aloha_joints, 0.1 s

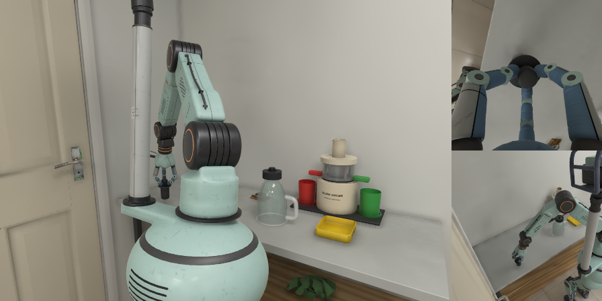R joints -60 39 100 -14 21 79, 275 513 105, 14 25 -96, 98 -14 11, 24, tips 0 -20 146, 17 11 147, -17 10 146. Torso joints 298. Base. Camera -549 -428 449, 80 58 -17, 58 -81 -2
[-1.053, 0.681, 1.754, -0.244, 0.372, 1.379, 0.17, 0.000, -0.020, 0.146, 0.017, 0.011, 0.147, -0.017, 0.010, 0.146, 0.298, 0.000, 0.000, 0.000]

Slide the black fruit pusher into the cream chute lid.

[-1.001, 0.584, 1.834, -0.229, 0.384, 1.366, 0.06, 0.000, -0.010, 0.141, 0.003, 0.002, 0.139, -0.004, 0.002, 0.139, 0.298, 0.000, 0.000, 0.000]
